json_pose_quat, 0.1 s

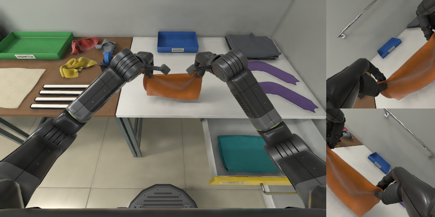R 563 -145 1001, 28 5 -96, 94 17 28, 2, tips 17 37 125, 21 55 127, 4 53 125, -13 47 121, -27 49 109. L 562 56 1002, 28 -5 -96, -95 16 -28, 4, tips 17 -34 125, 22 -53 126, 8 -53 126, -13 -48 122, -28 -49 109. Base. Head 0 54. Camera 69 -1 1435, 58 0 -82, 0 -100 0
{"right": {"position": [0.563, -0.145, 1.001], "rotation": [0.091, 0.634, 0.760, 0.109], "gripper": 0.002, "thumb": [0.017, 0.037, 0.125], "index": [0.021, 0.055, 0.127], "middle": [0.004, 0.053, 0.125], "ring": [-0.013, 0.047, 0.121], "little": [-0.027, 0.049, 0.109]}, "left": {"position": [0.562, 0.056, 1.002], "rotation": [0.091, -0.638, 0.757, -0.107], "gripper": 0.004, "thumb": [0.017, -0.034, 0.125], "index": [0.022, -0.053, 0.126], "middle": [0.008, -0.053, 0.126], "ring": [-0.013, -0.048, 0.122], "little": [-0.028, -0.049, 0.109]}, "base": [0.000, 0.000, 0.000], "head": [-0.001, 0.943]}

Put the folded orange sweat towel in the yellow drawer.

{"right": {"position": [0.539, -0.166, 1.001], "rotation": [0.082, 0.636, 0.761, 0.099], "gripper": 0.000, "thumb": [0.020, 0.073, 0.107], "index": [0.019, 0.030, 0.116], "middle": [0.005, 0.044, 0.121], "ring": [-0.013, 0.047, 0.122]}, "left": {"position": [0.538, 0.036, 1.002], "rotation": [0.083, -0.639, 0.758, -0.099], "gripper": 0.000, "thumb": [0.020, -0.072, 0.107], "index": [0.019, -0.028, 0.114], "middle": [0.005, -0.040, 0.119], "ring": [-0.013, -0.048, 0.121], "little": [-0.028, -0.050, 0.109]}}
